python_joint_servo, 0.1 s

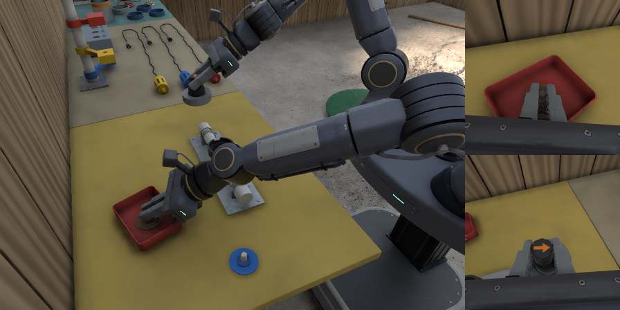R joints 50 17 52 109 -94 27 -109, 571 -327 166, 79 -14 -60, -18 -98 0, 27. L joints -17 68 6 59 95 -14 64, 763 -66 32, 77 -29 -56, -35 -94 0, 10. Torso joints 402. Base. Camera 746 397 544, -27 -71 -65, -93 37 -2
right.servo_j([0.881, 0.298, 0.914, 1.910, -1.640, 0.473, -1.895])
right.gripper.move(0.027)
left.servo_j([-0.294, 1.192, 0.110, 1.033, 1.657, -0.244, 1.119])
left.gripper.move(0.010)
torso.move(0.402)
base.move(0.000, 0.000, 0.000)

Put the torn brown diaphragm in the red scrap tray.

right.servo_j([0.881, 0.297, 0.914, 1.911, -1.640, 0.472, -1.895])
right.gripper.move(0.018)
left.servo_j([-0.294, 1.191, 0.111, 1.033, 1.659, -0.245, 1.118])
left.gripper.move(0.029)
